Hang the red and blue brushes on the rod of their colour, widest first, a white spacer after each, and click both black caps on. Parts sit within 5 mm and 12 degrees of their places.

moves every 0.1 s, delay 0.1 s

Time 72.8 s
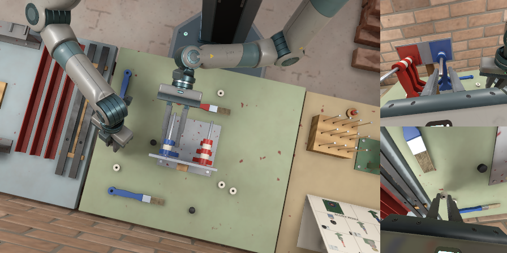C584 R430779264481592465581494441022e396718358 L482742262477514404403500523032e578757342

R528453533473482499500e474484564 L509499532
R535454533471485501500e484492563 L513499546e511505528
R539458531469489502500 L515499558e514505536
R541462529469493503500 L517500562500501499506e518505538
R541467527470497503500 L522507556505507492500e530504529
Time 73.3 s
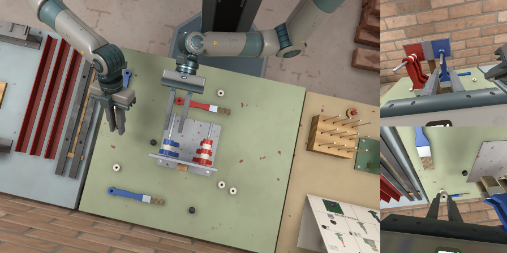C584 R440761276494573432592478468022e386712382 L485742275476514404403500524032e581758351

R540469524470500504500 L528515546511515483500e542502515
R540470522470502505500 L534525535519519473500e543500502
R541471521471504505500 L539532530525521468500e534499492
R542473521471506506500 L541536528529523467500e526497482
R542474520471507506500 L542539528532526468500e524496473
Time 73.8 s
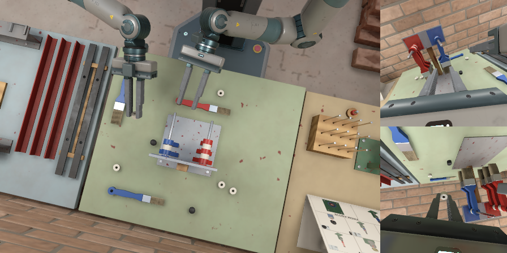C584 R456748285492540409594473479022e397725401 L496749293466538414411517542038e596759357

R543474519472508506500 L542540528532529473500e530493465
R544474519472509507500 L543539527531531478500
R545474517472509507500 L543538526530531482500
R546475516472509507500e565532509 L543537525529530485500
R544476511473509507500e558528496 L537534521525526489500
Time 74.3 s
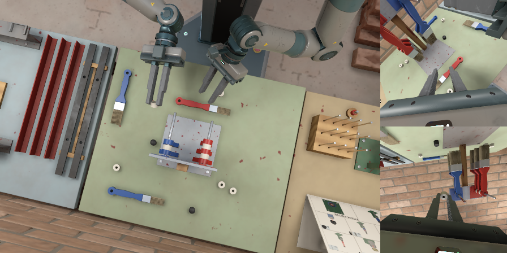C584 R471739292480505402594473480022e423743414 L511764303462578450440521577038e610756344

R540477507475508507500 L530532517521521492500
R532480500479506506500 L519527511514514495500
R523485494484504504500 L510522506
R513491492490503502500 L504514503
R504495491
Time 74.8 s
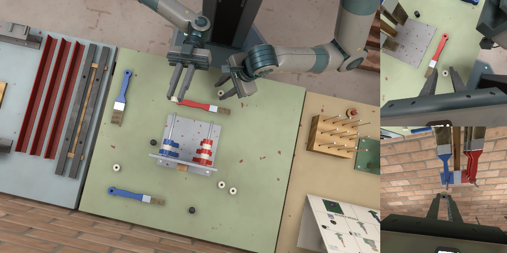C584 R488730294470468410594474478022e443753410 L524778311464592488470501595038e624750336

hold
hold
R500499499
hold
hold
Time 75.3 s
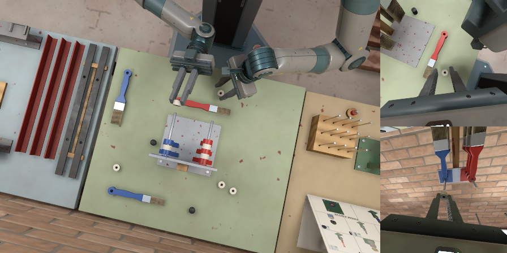C584 R489729292469464412594474478022e445754406 L524780311464593489471500596038e625750336

hold
hold
hold
R499500502 L499499501
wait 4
R499500497 L500507501
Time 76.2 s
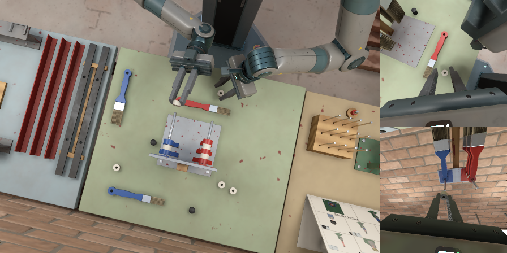C584 R488729292469464412594474478022e445754407 L524780311464593489471500596038e625750336

R499500493 L500515501
R498499489 L500521501
R498499488 L500522501
R497499489 L500518501
R497499490 L500514501
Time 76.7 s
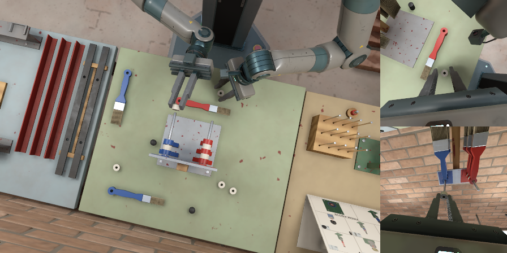C584 R488729288469464412594474478022e445754404 L524787311464593489471500596038e626750338

R498499492 L500509501
R498499494 L500505501500500500462
hold
hold
hold
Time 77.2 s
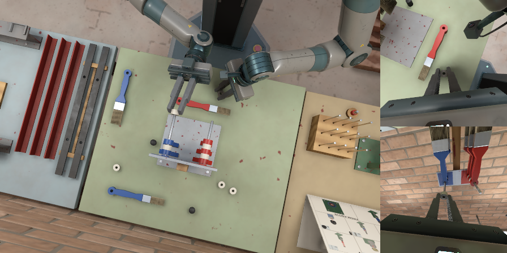C584 R487729285469464412594474478022e445755402 L524790311464593489471500596022e627750339

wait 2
R496500486 L500498501
R493500471 L500495501
R489499457e497501465 L500489501
R488499453500500500500e497501462 L499483500499500500500
R490499461 L498478498495500501500
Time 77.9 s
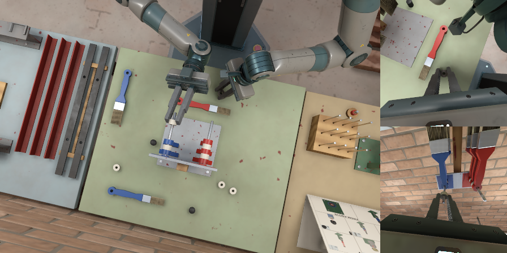C584 R485729276469463412594474478022e446755396 L524788311464593489471500596022e627750339

R493499474 L497475496491501503500
R496499487 L496472492485502506500
R498499494500499500512 L494471489479503508500
L493470487475504508500
R500500500 L493470486473504508500
